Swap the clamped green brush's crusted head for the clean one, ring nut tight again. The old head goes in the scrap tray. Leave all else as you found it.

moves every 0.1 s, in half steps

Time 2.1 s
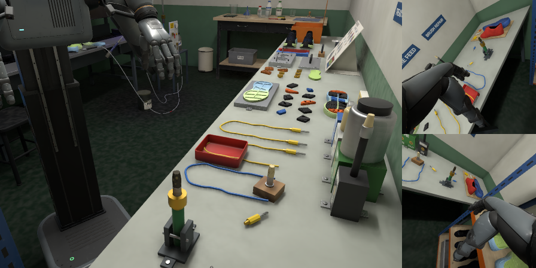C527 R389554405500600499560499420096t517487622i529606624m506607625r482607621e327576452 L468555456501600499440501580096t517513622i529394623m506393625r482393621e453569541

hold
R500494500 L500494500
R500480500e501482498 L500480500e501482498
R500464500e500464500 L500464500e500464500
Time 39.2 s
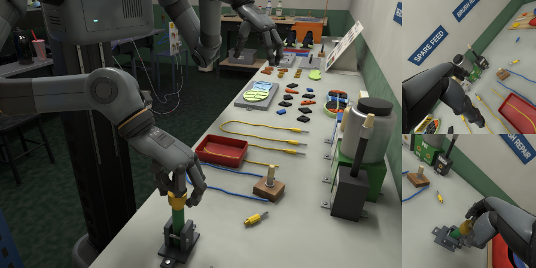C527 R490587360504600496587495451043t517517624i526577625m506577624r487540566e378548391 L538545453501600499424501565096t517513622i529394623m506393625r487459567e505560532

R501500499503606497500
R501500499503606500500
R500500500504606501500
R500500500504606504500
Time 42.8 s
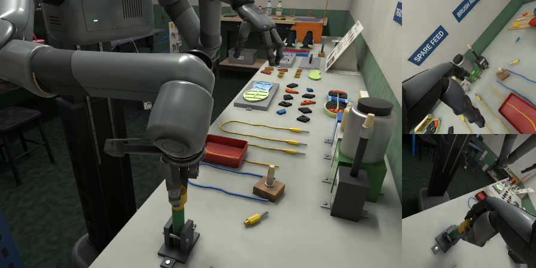C527 R490586360500600501496499600026t517525623i525568625m506568624r487542557e417529376 L538545453501600499424501565096t517513622i529394623m506393625r487459567e505560532

R503494500
hold
R501496501
Rt502534487i499482494r500501499
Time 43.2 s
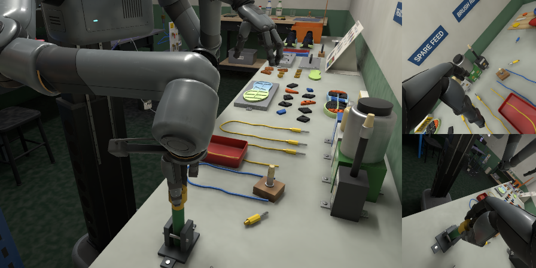C527 R490586360500600501493499600026t517525623i525568625m506568624r487542557e419528376 L538545452501600499424501565096t517513622i529394623m506393625r487459567e505560532

hold
R501494501 L500502497500502500500t500497501i500502501m500503500
R501470501 L489504479500508500500t500492502i499508501m500508500
R501440501e488474484 L476508457500516500500t500488502i499511501m500512500
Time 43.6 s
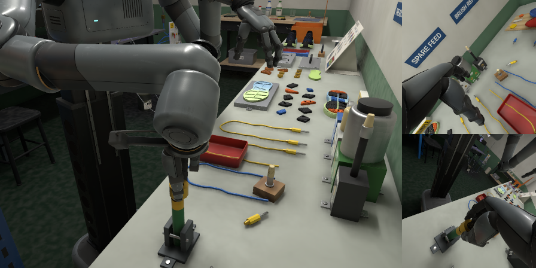C527 R490581360500600500493500600026t515526623i525568625m506569625r486543556e419527376 L536546449501600499427501568092t517508623i528400625m506398625r487459567e505560531

R501416499t503528491i499486496m500487495e483454477 L465512431500526500500t500490501i499512500m500512500
R502404494500504500500t503526491i499487496m500488495e487440472 L454516411499534499500t500489500i499511500m500512500
R509422481500514500500t504529489i499485495m500486494e498450482 L446518401497538500500t500490500i499512500m500512500
R518448462500526500500t505533488i499483495m500484494e512468492 L444520397497540500500t500490500i499512500m500512500
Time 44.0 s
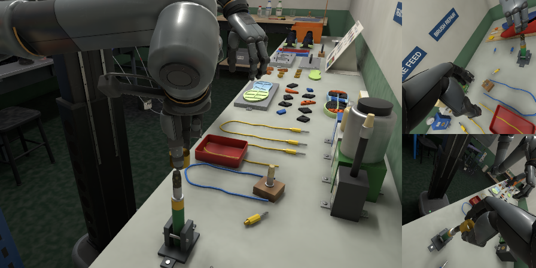C527 R491565358500600500498500600026t515526623i525568625m506569624r486543556e417517371 L528549433501600499443501582067t517496624i527413625m506412625r487459567e508559523

R532462437500546500500t505534487i499482494m500483493e525472499 L446520396497542500500t500489500i499512500m500512500
R543462415500562500500 L447520397497540500500t500490500i499512500m500512500
R545462407500566500500 L446520396497540500500t500491500i500505500m500505500
R543466410500564500500 L446520396497542500500t500491500i500505500m500505500
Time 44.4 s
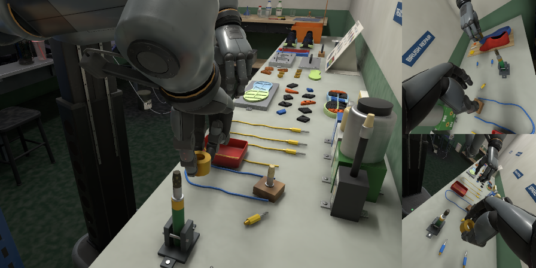C527 R501556339500600501543499590026t515526623i525568625m506569624r486543556e425509371 L514554407501600498474502597041t517483624i526426625m506425625r487459567e510556509

R534472431497550500500 L444518397497540500500t500498499r500500499
R523480453497534500500 L444518397497540500500t501488497i499510498m500510498r500500497
R510490477497516500500 L444518397496542502500t500498500i500501500m500502500r500501500e513458431
L444518397496540502500t500491499i500504499m500504499r500500499e529438432
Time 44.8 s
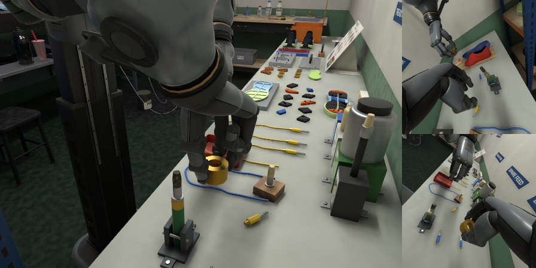C527 R505553331500600500561500579026t515526623i525568625m506569624r486543556e435502375 L502558385500600498505502600027t517475623i525432624m506431624r487460566e511549494

L446518396496540502500t499503501i500496501m500497501r500500501e537418428
L449520398496540502500e530406425
R500500500 L456520410496534502500e511412427
L465520428496526502500e488440436
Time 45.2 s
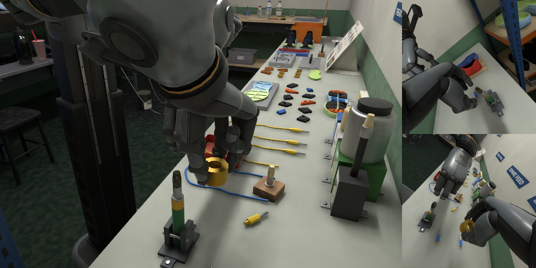C527 R505553330500600500561500579026t515526623i525568625m506569624r486543556e435502375 L492563364499600497532503595031t517477623i526429625m506429625r487459566e517530477

L476528455499518501500e476474460
R500498503t506534486 L489536479499508501500
L497526495
hold
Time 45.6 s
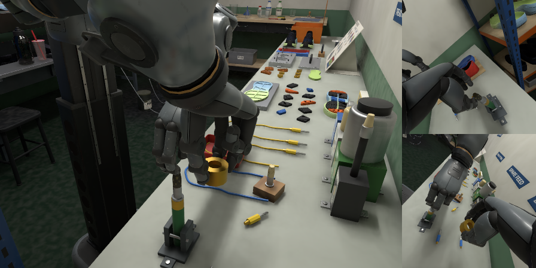C527 R505553331500600500561500579026t516526623i525568625m506569624r486543556e435502375 L489569360499600497537503593032t517477623i526429625m506429625r487459566e513527472

R500498500500502500500
hold
hold
hold
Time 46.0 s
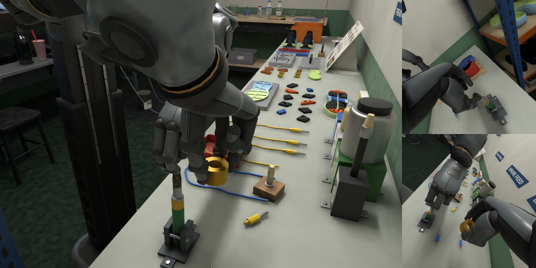C527 R505553331500600500562500579026t516526623i525568625m506569624r486543556e435502375 L489569360498600497537504593032t517477623i526429625m506429625r487459566e513527472

hold
hold
hold
L500498500500502500500
hold
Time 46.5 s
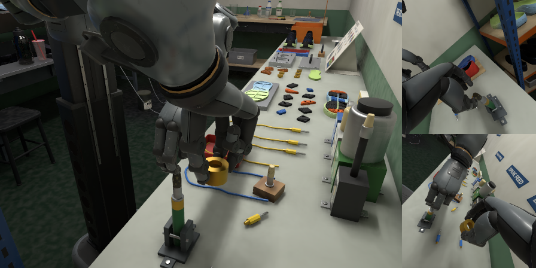C527 R505553331500600500562500579026t516526623i525568625m506569624r486543556e435502375 L490569360498600497537504593032t517477623i526429625m506429625r487459566e513527472

hold
hold
L501518499
L503538497
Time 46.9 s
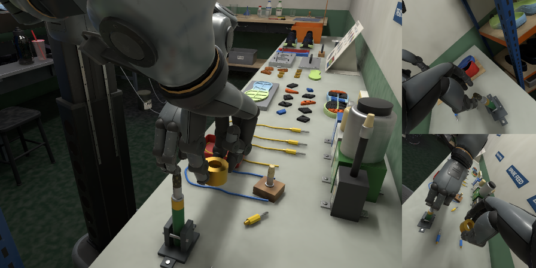C527 R505553331500600500562500579026t516526623i525568625m506569624r486543556e435502375 L490570359498600497538504593032t517477623i526429625m506429625r487459566e512528471

L501556499
L500560500
L500552500
L500538500
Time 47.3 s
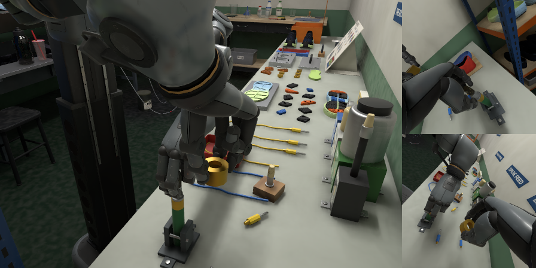C527 R505553330500600500562500579026t516526623i525568625m506569624r486543556e435502375 L490582359498600497538504593032t517477623i526429625m506429625r487459566e509531471

L500520500
hold
hold
hold
L500500503t500495500i499505500m500505500
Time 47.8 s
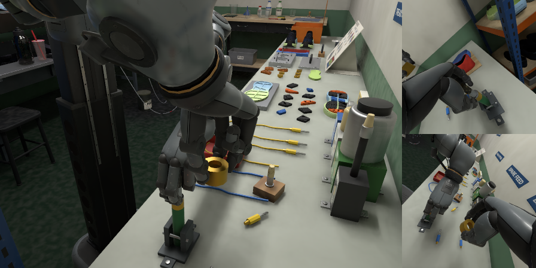C527 R505553331500600500562500579026t516526623i525568625m506569624r486543556e435502375 L490584359498600497538504592032t517477623i526429625m506429625r487459566e508532471

L499502501499498499500
Lt500495500i499506500m500505500
Lt500496500i499506500m500505500
Lt500496500i499506500m500505500
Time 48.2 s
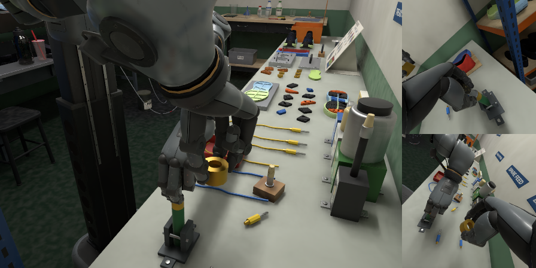C527 R505553331500600500562500579026t516526623i525568625m506569624r486543556e435502375 L490585359499600496537504593019t517471623i525437625m506436625r487459566e508532472

Rt505533487 Li499506500m500505500
Lt500496500i499506500m500505500
Lt500496500m500505500
Lt500501500i500501499m500505500
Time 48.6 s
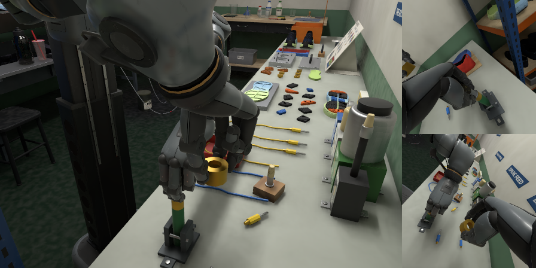C527 R505553331500600500562500579026t517526623i525568625m506569624r486543556e435502375 L490585359499600496537504593011t516469624i525441626m506442625r487459566e508532472

Lm500505500
Lm500506500
L500496503t501492498i500505499m500502498
L500476503t502481495i499511497m500506496r500500498
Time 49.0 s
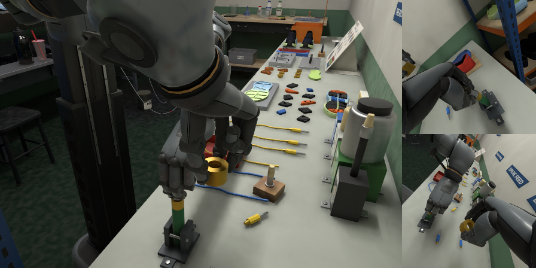C527 R505553330500600500562500579026t517526623i525568625m506569624r486543556e435502375 L490584359499600496537504593008t517469623i525441625m506447624r487459566e508532472

L502454504t503475491i499514495m500508494r500500497
L505452518499496501500t503478492m500507496
L511464536496492502500i499516494r500500497
L521492564492484503500t503479492i499518493r500500497
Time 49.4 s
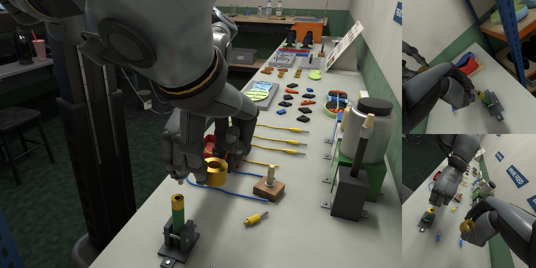C527 R505553330500600500562500579026t517526623i525568625m506569624r486543556e435502375 L492575364499600493533507594004t516465623i525440625m506450622r487459563e514533477

L526514588489478503500t503476490i498519492m500506497
L530528604489474503500t504473488i498521491m500507496r500500497
R500498503 L532530611488472505500t504472488i498522491m500508496
L532530611486472504500r500499497
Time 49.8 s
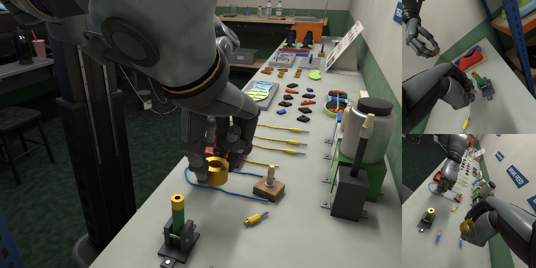C527 R505553331500600500562500579026t517526623i525568625m506569624r486543556e435502375 L498580383498599485516516598003t516465622i525440625m506450622r487459560e519546502

L531532610486472501500m500507497
L531532610487472499500t505474488i498524489m500502499r500499498
L532532611487472499500
L533532610487472499500
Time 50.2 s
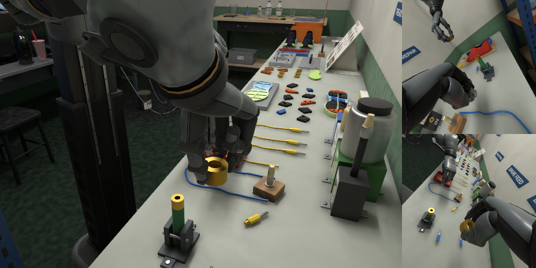C527 R505553331500600500562500579026t517526623i525568625m506569624r486543556e435502375 L506587410502596473492528596001t515463622i525439626m506453621r487458557e512555532

L532534611487472499500
L532534611487470497500
L532532609487470497500i498526488m500501500r500499499
L532532606488472495500
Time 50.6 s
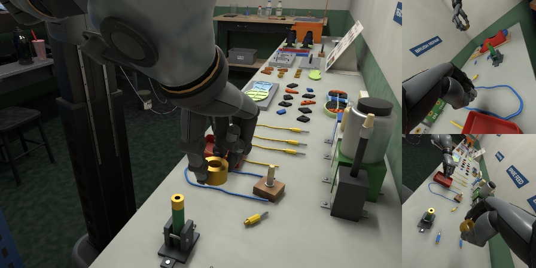C527 R505553331500600500562500579026t517526623i525568625m506569624r486543556e435502375 L513593430509593465475536590001t515463622i525439626m506453621r487458557e494557558

L527530599488474495500
L522526578491480495500
L516520554494486495500
L510512528497492497500t506477490i498525489m500499501
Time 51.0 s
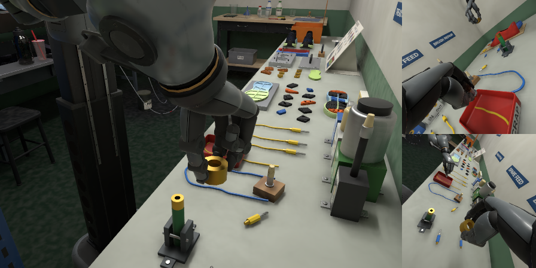C527 R505553331500600500562500579026t517526623i525568625m506569624r486543556e435502375 L518598448518590460463544582001t515463622i525439626m506453621r486457556e473554570

Lt505480492i498523490m500497502
Lt505483494i498522491m500495503
hold
L499504501
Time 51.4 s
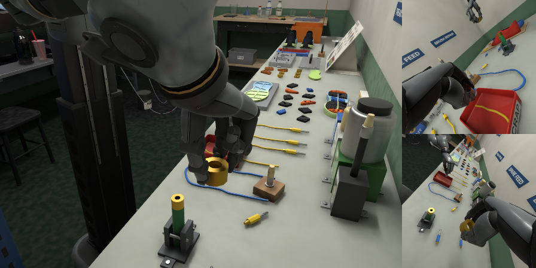C527 R505553331500600500562500579026t517526623i525568625m506569624r486543556e435502375 L518598448518590460463544582002t516464622i525439626m506452622r486457556e472554571

L500526500
L500550497
L500558497
L500552497m500494503
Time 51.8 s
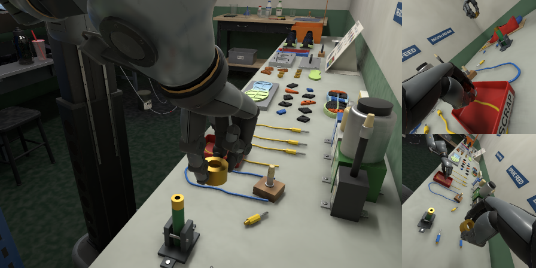C527 R505553331500600500562500579026t517526623i525568625m506569624r486543556e435502375 L518607448519590460463544582002t516464623i525439626m506452622r486457556e468557567

L500532500
L500510500
hold
hold
Lt502491497i499512496m500498501
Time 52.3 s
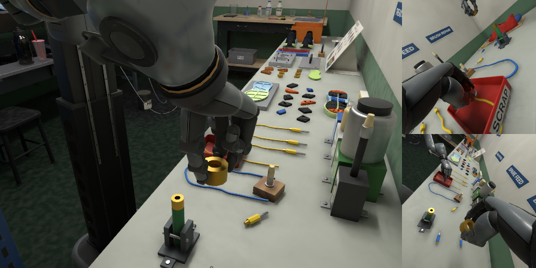C527 R505553331500600500562500579026t517526623i525568625m506569624r486543556e435502375 L518611448519590460463544582002t516464623i525439626m506451622r486457556e466558566

Lt500501500i500501500m500501500
Li500499500m500499500
Lt500502500i500499500m500497500
Lt500502500i500499500m500496501
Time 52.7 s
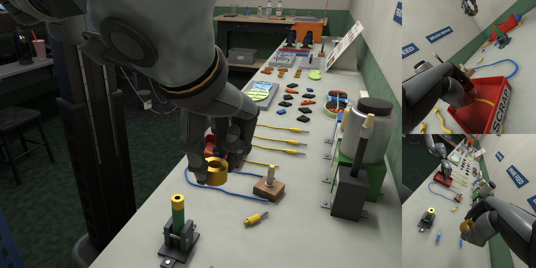C527 R505553331500600500562500579026t517526623i525568625m506569624r486543556e435502375 L518611448518590460463544582005t516466623i525436626m506452621r486457556e467558566

L499496501t500503500i500498499m500495501
L496478510t500509500i501494499m500486502r500501504
L491458519t500511501i501491499m500482502r500501505
L490442523t501508501i501494499m500484502r500501505
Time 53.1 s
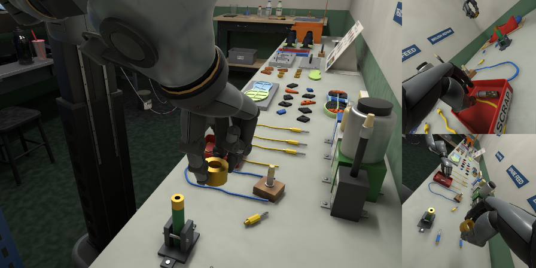C527 R505553331500600500562500579026t517526623i525568625m506569624r486543556e435502375 L518606449519590460463544582022t516473623i525431625m506438623r487458559e467556569

L493438517501500501500r500501505e528470538
L505450494506500502500r500501505
L522468466509500505500r500501504
L539482435515500508500m500499500r500501503
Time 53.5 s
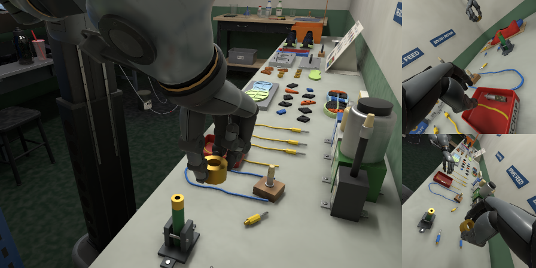C527 R505553331500600500562500579026t517526623i525568625m506569624r486543556e435502375 L518596449517592463462540583032t517477624i526429624m506430624r487459565e477553572

L550492413519502509500
L558496402519502509500r500500501
L559496400519502509500
L558494399520500507500
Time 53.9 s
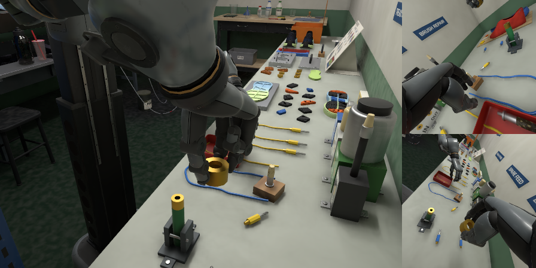C527 R505553331500600500562500579026t517526623i525568625m506569624r486543556e435502375 L530595429510597477460525588032t517477624i526428624m506429624r487460567e502557551

L558492399520500507500
L555492402519502509500
L551492409517502507500
L540494428513500506500
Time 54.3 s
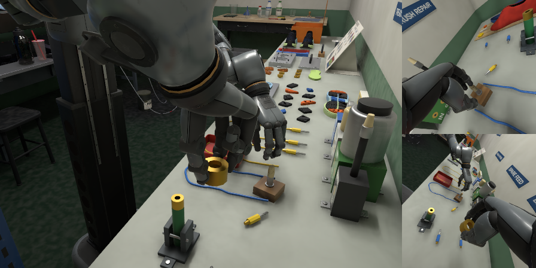C527 R505553331500600500562500579026t517526623i525568625m506569624r486543556e435502375 L542594408504600492460509591032t517477624i526428624m506429624r487460567e516553524

L527496452507500504500
L514496478
L505496494500500500500
hold
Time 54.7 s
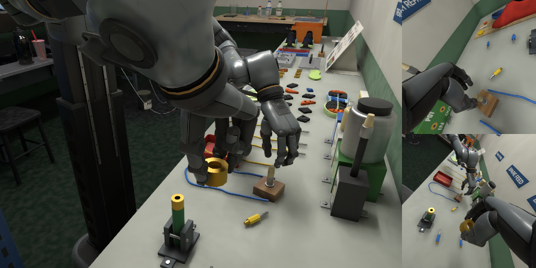C527 R505553331500600500562500579026t517526623i525568625m506569624r486543556e435502375 L545594402501600496460504592032t517477624i526428624m506429624r487460567e518550515

hold
L499520501
L500540503
L499554504
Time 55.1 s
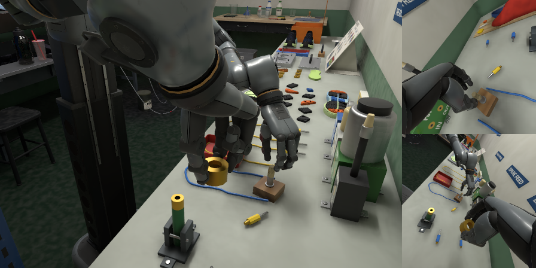C527 R505553331500600500562500579026t517526623i525568625m506569624r486543556e435502375 L546598402501600496460504591032t517477624i526428624m506429624r487460567e517551515

L499556504
L497552503
L499538501
L500522500
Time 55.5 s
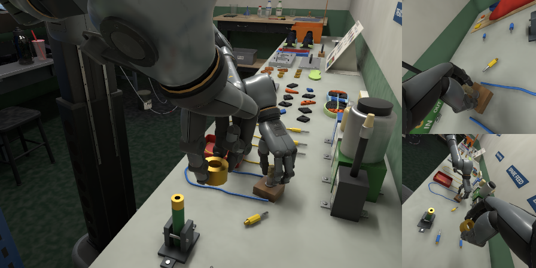C527 R505553331500600500562500579026t517526623i525568625m506569624r486543556e435502375 L546609402501600496460504591032t517477624i526428624m506429624r487460567e514553514

hold
hold
L499498501
Lt500497500i500502500m500502500
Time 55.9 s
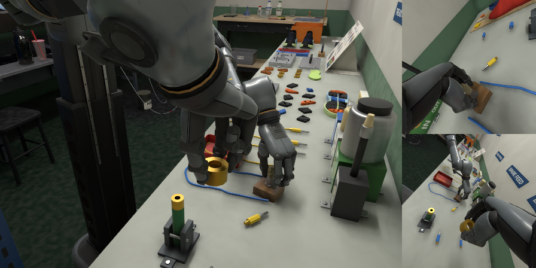C527 R505553331500600500562500579026t517526623i525568625m506569624r486543556e435502375 L545609402501600496460504591032t517477624i526428624m506429624r487460567e514554514

Lt500494500i500504500m500505500
L500500500
L499500499t500495500i500504500m500505500
Lt500496500i500504500m500505500
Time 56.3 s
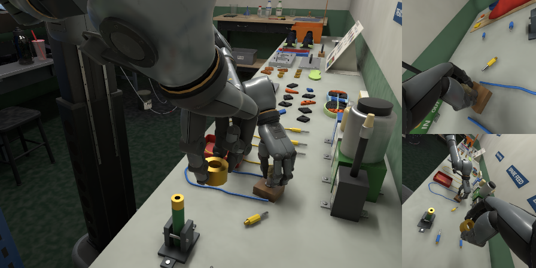C527 R505553331500600500562500579026t517526623i525568625m506569624r486543556e435502375 L545610402501600496460504591021t517471624i525433624m506435624r487460567e514554514

Lt500496500i500504500m500505500
L500500500t500495500i500504500m500505500
Lt500495500i500504500m500505500
Lt500495500i500504500m500505500
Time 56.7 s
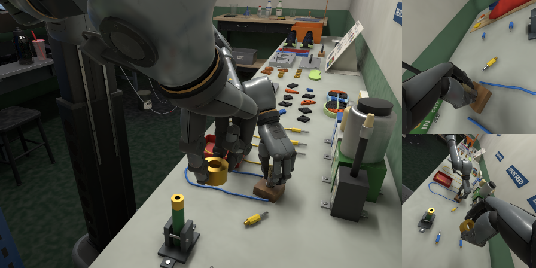C527 R505553331500600500562500579026t517526623i525568625m506569624r486543556e435502375 L545610402501600496460504591011t517466624i525437625m506441625r487460567e514554514

Lt500500499i500501500m500505500
Lt500500499i500499500m500505500
Lt500493498i500503499m500502499
L500496500t502480494i499509497m500506496r500500497
